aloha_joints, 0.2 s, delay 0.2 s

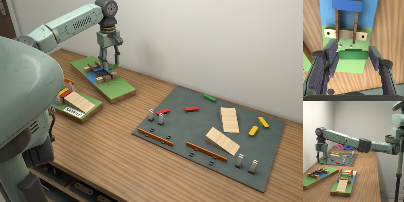R joints -49 100 81 70 83 102 89, 821 137 120, 0 -1 -100, 93 -37 0, 57. Torso joints 619. Base. Camera -66 -453 693, 74 32 -60, 41 -91 2
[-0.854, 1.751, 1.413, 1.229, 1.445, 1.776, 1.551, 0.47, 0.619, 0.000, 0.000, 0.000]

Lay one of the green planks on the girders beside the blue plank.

[-0.819, 1.743, 1.455, 0.935, 1.502, 1.769, 1.909, 0.40, 0.619, 0.000, 0.000, 0.000]
